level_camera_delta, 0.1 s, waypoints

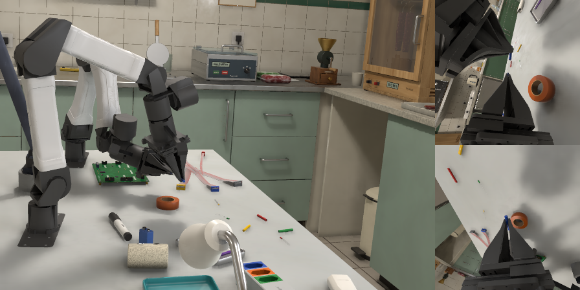R -63 380 1336, 22 94 25, -82 32 -47, 5. L -96 388 1397, 88 16 -45, -24 96 -13, 2. Camera 1277, 1 22 98, 100 -6 0

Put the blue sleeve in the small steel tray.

R500499500499500500499 L506500492500499500499
